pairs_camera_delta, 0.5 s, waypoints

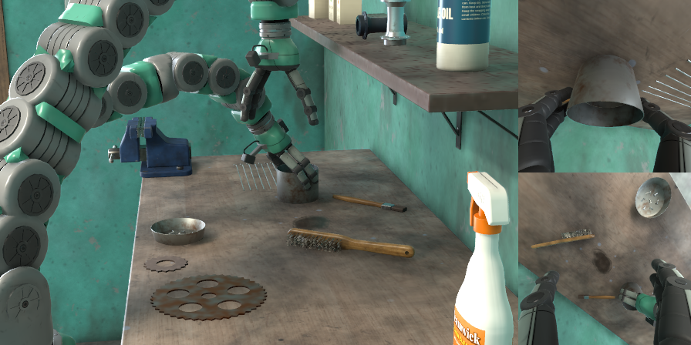R 38 -109 1646, 5 97 23, -82 -9 57, 126, tips 0 -75 146, 12 74 146, -12 74 147. L 84 8 1915, 50 73 47, -49 -21 85, 86, tips 0 53 145, 12 -51 147, -12 -50 147. Camera 1423, -2 -97 -25

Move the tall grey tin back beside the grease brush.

R: position x=+0 y=+0 z=+0 thumb thumb_x=+0 thumb_y=+0 thumb_z=+0 index index_x=+0 index_y=+0 index_z=+0 middle middle_x=+0 middle_y=+0 middle_z=+0 | L: position x=+0 y=+0 z=+0 rotation rx=+0.0 ry=+0.5 rz=+0.1 grip=+13 thumb thumb_x=+0 thumb_y=+7 thumb_z=+0 index index_x=+0 index_y=-7 index_z=+0 middle middle_x=+0 middle_y=-7 middle_z=+0
